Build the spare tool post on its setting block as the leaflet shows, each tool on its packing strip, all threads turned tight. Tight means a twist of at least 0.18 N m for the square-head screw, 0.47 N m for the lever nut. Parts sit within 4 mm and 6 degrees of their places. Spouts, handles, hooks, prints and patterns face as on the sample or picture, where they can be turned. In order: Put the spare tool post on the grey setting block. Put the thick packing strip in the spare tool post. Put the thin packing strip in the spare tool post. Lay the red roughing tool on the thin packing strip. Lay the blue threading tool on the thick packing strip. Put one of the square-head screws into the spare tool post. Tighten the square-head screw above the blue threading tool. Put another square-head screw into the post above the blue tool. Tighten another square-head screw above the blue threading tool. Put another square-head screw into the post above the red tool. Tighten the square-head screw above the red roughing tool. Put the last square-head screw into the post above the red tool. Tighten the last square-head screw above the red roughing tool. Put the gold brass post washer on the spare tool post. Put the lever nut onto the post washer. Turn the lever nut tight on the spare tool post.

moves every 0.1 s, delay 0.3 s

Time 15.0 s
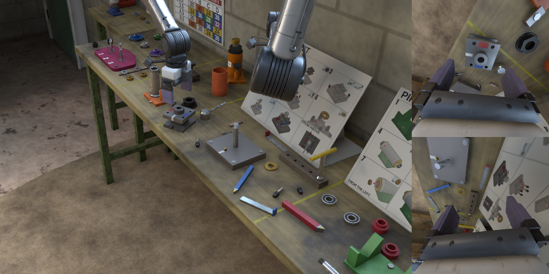C533 R551653552500600500555500583094e537605472 L476679584499600501552499586094e446583641

hold
L500500500
hold
L499503500
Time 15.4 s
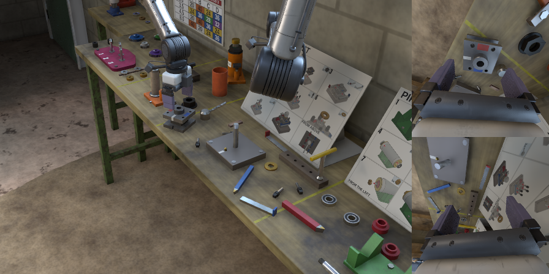C533 R551653552500600500555500583094e537605472 L477683584500600501552499585094e447585640

L500507500
L500514500499500500500
L501519500e509509495
L500522500
L501522500
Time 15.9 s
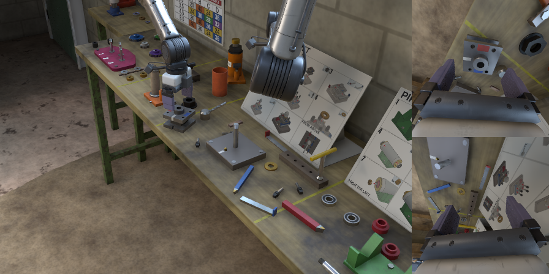C533 R551653552500600500555500583094e537605472 L477684584500600501552499585094e447585639

L500519500
L500514500
L500508500
L500504499
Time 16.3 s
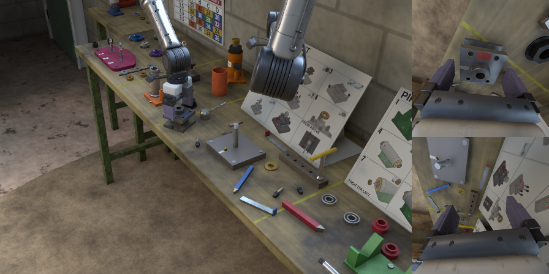C533 R551653552500600500555500583094e537605472 L477693584500600500552500585094e450589636

L500502500
hold
hold
L500500500500500500460
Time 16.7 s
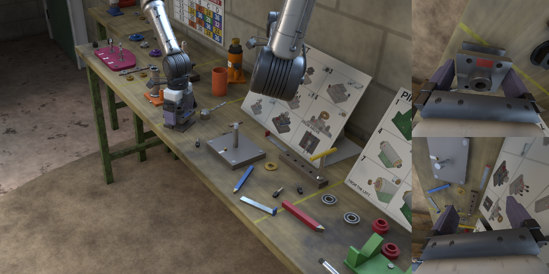C533 R551653552500600500555500583094e537605472 L477697584500600500552500585094e452591634

L500500500500500500460
L500500500500500500460
hold
L500500500500500500460
L500500500500500500490
L500500500500500500490
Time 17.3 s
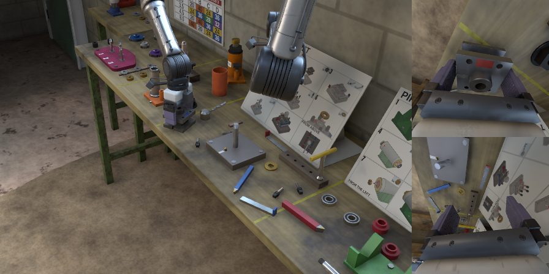C533 R551653552500600500555500583094e537605472 L477697584500600500552500585085e452591634

L500500500500500500490
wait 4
R500502494 L499496499
R499505487 L500491499500501500500
R498509475 L501479498500502500500
R497512466500501500460 L504466495500504500500
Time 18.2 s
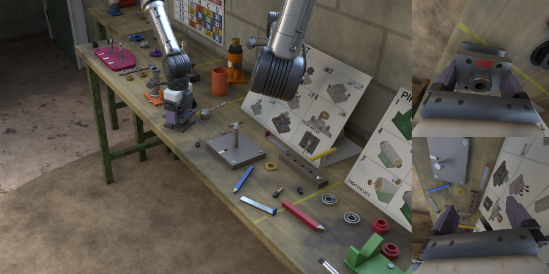C533 R551654552500600500555500583094e537605471 L477697584500600500552500585080e452591634

R496516457500501500460 L509452490500506500500
R496518452500501500460e506481458 L516450484499508500500e501494511
R497519451500501500460e509479458 L525456477499509500500
R497520451500500500460e508478462 L532464473500509499500
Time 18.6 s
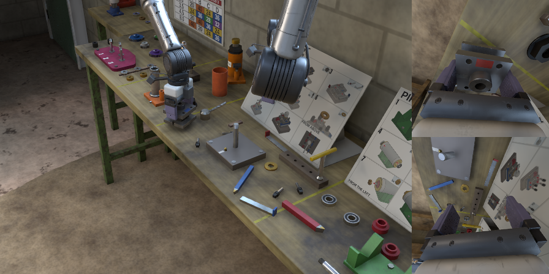C533 R550657542500600500556500583094e537602462 L478691583500600500555500584080e450589636

R496520451500500500461e507477465 L536470467499510499500
R496520451500501500500e508477468 L537476465499510500500
R497520452e508477472 L539481465499510499500
R497521452e508479476 L540484464500510499500
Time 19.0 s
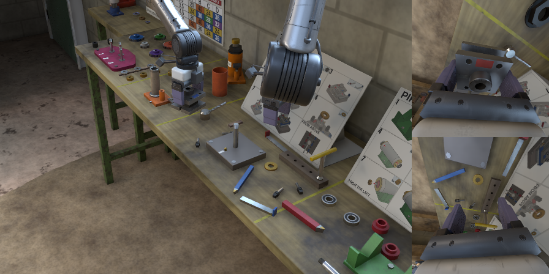C533 R549665522500600500556500583062e540593445 L487674575500600500565500576080e453590638

R496523453500501500500e508481479 L540488464500510500500
R497523453 L539492464499509500500
R497525454 L537495467499509499500
R496526457500501500500 L531498471500508499500
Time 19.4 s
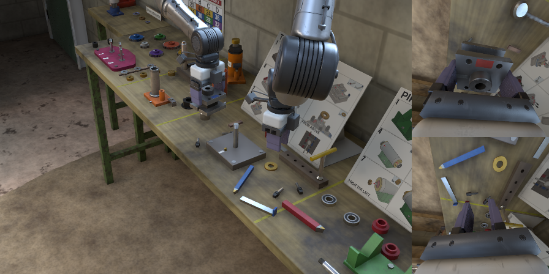C533 R547674501500600500557500582032e543583432 L503668560500600500576500565080e464600628

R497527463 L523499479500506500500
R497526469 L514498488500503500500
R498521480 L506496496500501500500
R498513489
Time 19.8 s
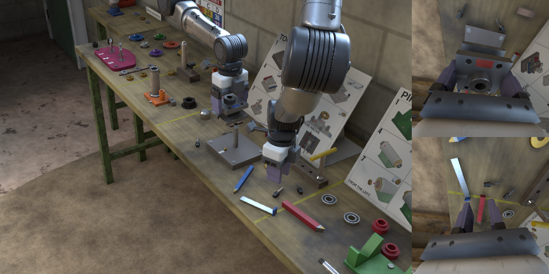C533 R545684481500600500558500581032e545577427 L518668545500600499584500554080e478608615

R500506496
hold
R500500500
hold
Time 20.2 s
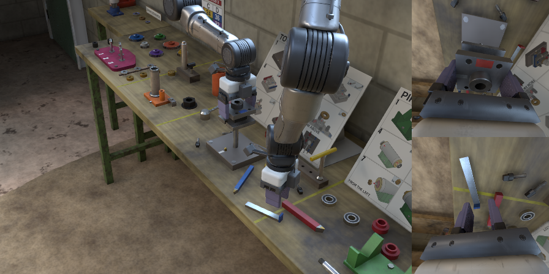C533 R544694471500600500558500581032e544578427 L522669542500600499586500552080e481609612

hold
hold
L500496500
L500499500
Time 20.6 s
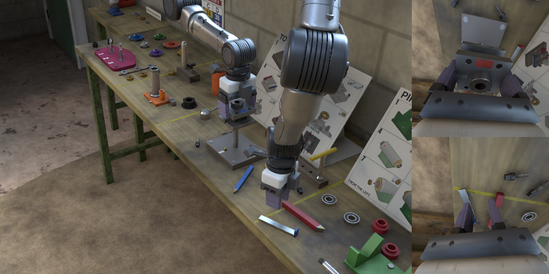C533 R544694471500600500558500581032e544578427 L522669542500600499586500552080e481609612

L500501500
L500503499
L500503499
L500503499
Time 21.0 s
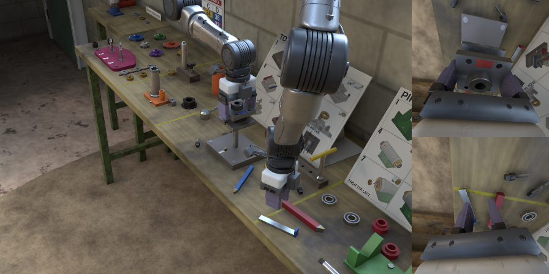C533 R544694471500600500558500581032e544578427 L522670542500600499586500552080e481610611

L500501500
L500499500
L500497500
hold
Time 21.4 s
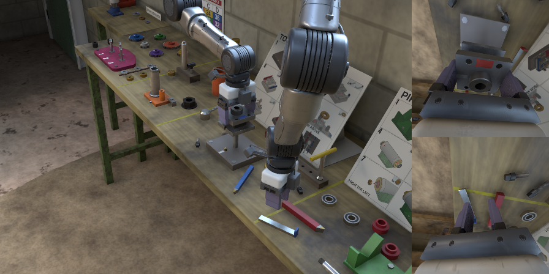C533 R544694471500600500558500581032e544578427 L522674542500600499586500552080e482610611

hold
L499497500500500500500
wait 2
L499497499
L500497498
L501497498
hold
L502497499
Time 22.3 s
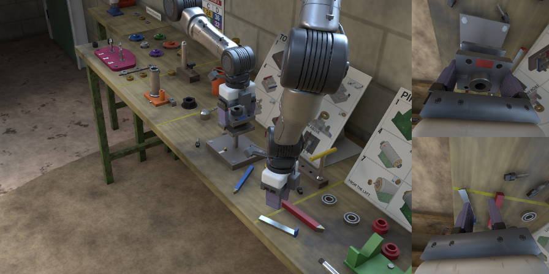C533 R544694471500600500558500581032e544578427 L522674542500600500585500552080e482610610

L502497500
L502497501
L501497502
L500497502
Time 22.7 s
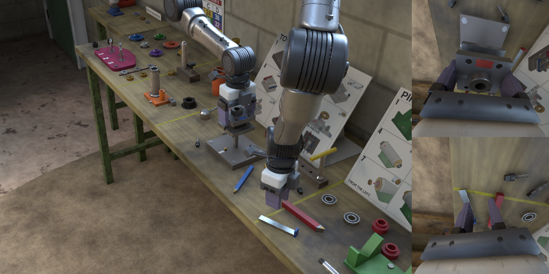C533 R544694471500600500558500581032e544578427 L522674542500600500586500552080e482610610

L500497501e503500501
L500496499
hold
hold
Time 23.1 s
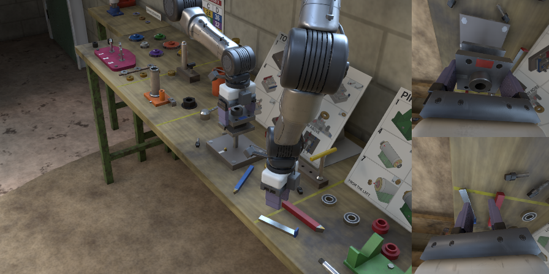C533 R544694471500600500558500581032e544578427 L522675542500600499585500552080e482610611

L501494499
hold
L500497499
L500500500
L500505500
